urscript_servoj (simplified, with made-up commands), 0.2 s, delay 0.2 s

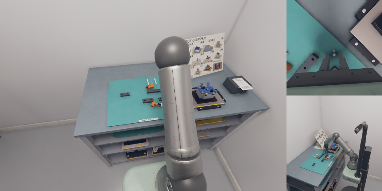R joints -6 39 -29 103 25 39 7, 557 -158 23, 8 -7 -99, -67 -74 0, 25. Torso joints 532. Base. Head -9 49. Camera 10 138 661, 65 -10 -75, -15 -99 0
servoj([-0.1092, 0.6819, -0.5120, 1.7948, 0.4308, 0.6763, 0.1209])
rq_move(196)
set_torso([0.532])
set_base([0.000, 0.000, 0.0000])
set_head([-0.1520, 0.8501])

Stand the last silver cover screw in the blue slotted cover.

servoj([-0.1069, 0.6852, -0.5104, 1.7928, 0.4318, 0.6756, 0.1201])
rq_move(254)
set_head([-0.1541, 0.8491])
